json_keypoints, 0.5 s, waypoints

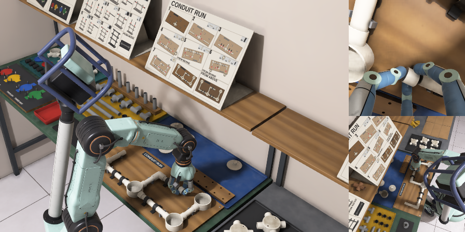R 388 40 33, 0 0 -100, -36 93 0, 18, tips 0 -10 146, 18 11 146, -18 11 147. Base. Camera -88 -1115 1294, 29 76 -58, 93 -36 0
{"arm": {"points": [388.2, 39.6, 153.4, 395.4, 22.1, 33.4, 381.5, 57.8, 33.4], "thumb": [0.0, -9.6, 146.3], "index": [17.7, 10.8, 146.5], "middle": [-18.3, 10.5, 147.2]}, "base": [0.0, 0.0, 0.000]}

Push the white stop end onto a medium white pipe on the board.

{"arm": {"points": [384.7, 43.5, 148.2, 390.6, 31.8, 28.4, 381.8, 53.7, 28.1], "thumb": [0.0, -3.5, 143.2], "index": [5.0, 6.1, 141.0], "middle": [-4.5, 5.2, 140.9]}, "base": [0.0, -0.1, 0.000]}
